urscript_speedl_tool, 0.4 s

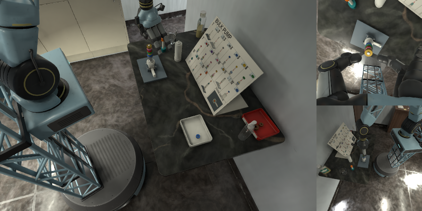R -69 599 800, 0 100 1, 62 1 -78, 39, tips 0 -32 158, 30 125 157, 0 30 160, -30 125 157. Camera 1551, -3 83 55, 100 4 0

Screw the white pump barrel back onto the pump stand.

speedl(in_tool([0.123, 0.028, 0.002, 0.00, -0.01, -1.54]), a=5)
rq_move(173)
set_thumb([0.000, -0.004, 0.001])
set_index([0.000, 0.000, 0.000])
set_middle([0.000, 0.004, 0.001])
set_ring([0.000, 0.000, 0.000])
